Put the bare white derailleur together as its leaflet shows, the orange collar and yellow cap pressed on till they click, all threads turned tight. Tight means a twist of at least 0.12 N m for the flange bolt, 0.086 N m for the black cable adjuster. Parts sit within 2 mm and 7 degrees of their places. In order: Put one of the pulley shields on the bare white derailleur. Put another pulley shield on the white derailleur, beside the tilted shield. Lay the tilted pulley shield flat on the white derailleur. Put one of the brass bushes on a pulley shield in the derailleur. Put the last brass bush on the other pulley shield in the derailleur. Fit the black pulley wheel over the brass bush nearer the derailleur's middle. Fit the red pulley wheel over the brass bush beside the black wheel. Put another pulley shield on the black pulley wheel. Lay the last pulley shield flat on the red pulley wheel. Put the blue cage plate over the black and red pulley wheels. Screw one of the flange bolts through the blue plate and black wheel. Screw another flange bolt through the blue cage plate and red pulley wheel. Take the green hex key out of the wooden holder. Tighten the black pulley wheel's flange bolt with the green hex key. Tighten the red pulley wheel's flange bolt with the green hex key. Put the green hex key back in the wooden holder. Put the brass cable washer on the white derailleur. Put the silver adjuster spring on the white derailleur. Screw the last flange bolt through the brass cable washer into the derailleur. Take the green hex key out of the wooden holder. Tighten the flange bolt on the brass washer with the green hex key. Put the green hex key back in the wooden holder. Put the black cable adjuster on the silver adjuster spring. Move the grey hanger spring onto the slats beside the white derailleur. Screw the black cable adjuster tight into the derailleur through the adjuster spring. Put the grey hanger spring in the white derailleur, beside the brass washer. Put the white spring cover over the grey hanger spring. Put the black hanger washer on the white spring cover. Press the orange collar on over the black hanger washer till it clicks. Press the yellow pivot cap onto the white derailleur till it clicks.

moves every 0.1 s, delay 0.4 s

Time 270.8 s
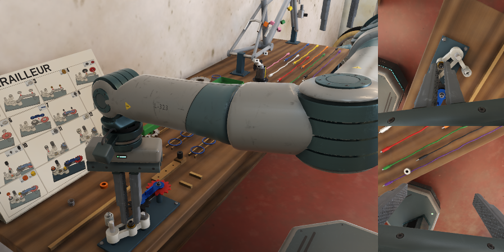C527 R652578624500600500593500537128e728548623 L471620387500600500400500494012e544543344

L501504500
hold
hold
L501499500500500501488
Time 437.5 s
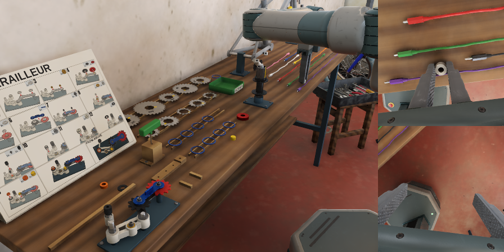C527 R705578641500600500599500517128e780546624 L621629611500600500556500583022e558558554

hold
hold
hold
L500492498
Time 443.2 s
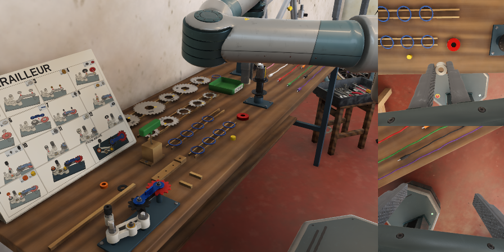C527 R666578632500600500593500537128e743547631 L541594509501600500545500589022e510543431

L460506439
L461507439499502500500
L461507439
L460507438500502501500
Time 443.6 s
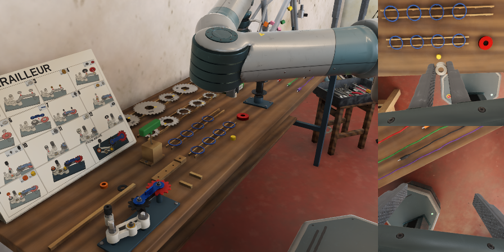C527 R666578632500600500593500537128e743547631 L530597491500600501547499589022e514545412

L460507438500502501500
L460506438
L461507439499502501500
L460506439
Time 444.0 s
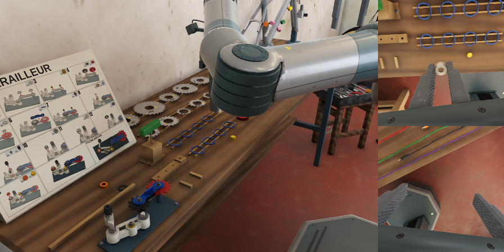C527 R666578632500600500593500537128e743547631 L517599471501600500548499588022e523547390

L461507439499502501500
L461506439
L461507439500502501500
L460506439
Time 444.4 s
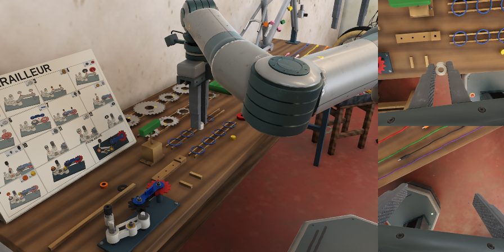C527 R666578632500600500593500537128e743547631 L503602448501600500551500586022e536547371

L460506439500502501500
L460507439
L461507439499502501500
L461507439
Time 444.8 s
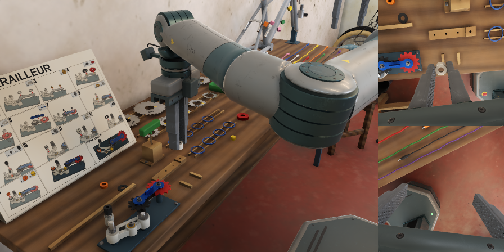C527 R666578632500600500593500537128e743547631 L492604431501600500552499585022e543547365

L461507439499502501500
L461507441
L464508446
L469510454499501501500
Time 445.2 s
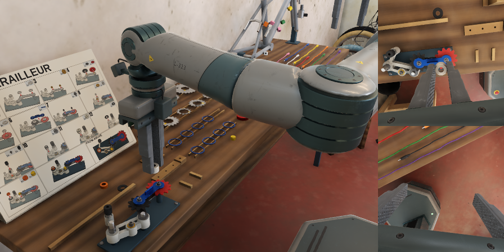C527 R666578632500600500593500537128e743547631 L477607408501600501554499584022e547546360

L478512467499501501500e493501506
L487514480e495501504
L494512491e497500502
L498509497e499501500
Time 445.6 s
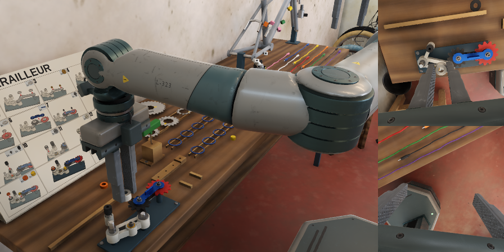C527 R666578632500600500593500537128e743547631 L465610389501600501555499583022e546547362

L500504500e499501501
Le499501501
hold
hold
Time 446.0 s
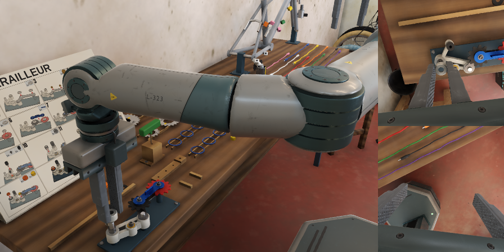C527 R666578632500600500593500537128e743546631 L462614384500600500556500583022e544547363

L501499499
L500500499
L500502499
L500503499
L501505500
L501506500
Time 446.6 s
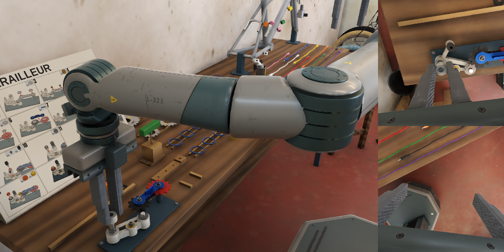C527 R666578632500600500593500537128e743546631 L462615384500600500556500583022e544548363

L501507500
L501508500
L501508500
L501508500
